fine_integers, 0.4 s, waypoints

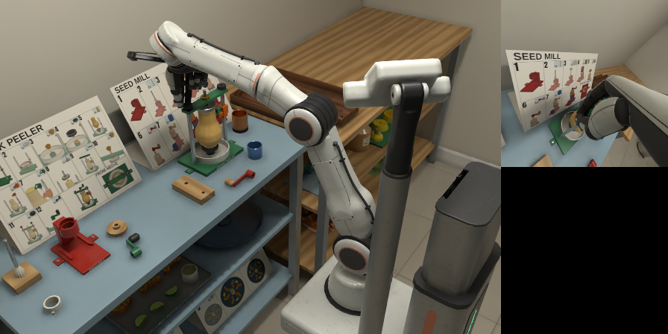R 714 -28 248, 6 0 -100, 51 -86 3, 3, tips 30 61 172, 32 77 176, 15 95 183, -15 61 79, -31 59 72. Base. Camera -325 853 985, 53 -60 -59, -77 -64 -4
71388,-2792,24772,30118,8337,885,326,3045,6125,17209,3224,7661,17553,1526,9501,18265,-1456,6062,7949,-3114,5950,7249,0,0,0

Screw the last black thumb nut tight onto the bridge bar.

70327,-3419,24562,30295,7821,328,1691,2162,4121,17623,3340,9273,17767,1051,9207,17770,-1453,5757,9091,-2908,5531,8083,-18,-3,0
